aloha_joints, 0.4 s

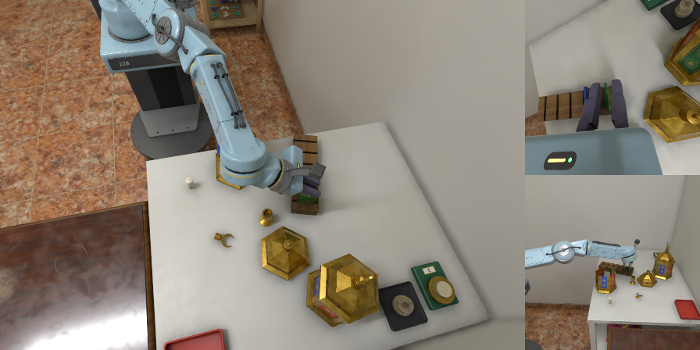R joints -27 82 -42 27 -59 -73 -66, 797 386 133, 25 79 -55, 95 -30 0, 16. Torso joints 515. Camera 1030 180 707, -45 15 -88, 24 97 5
[-0.467, 1.423, -0.738, 0.477, -1.027, -1.275, -1.144, 0.22, 0.515]

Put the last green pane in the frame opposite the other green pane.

[-0.513, 1.402, -0.722, 0.608, -0.994, -1.258, -1.248, 0.22, 0.515]
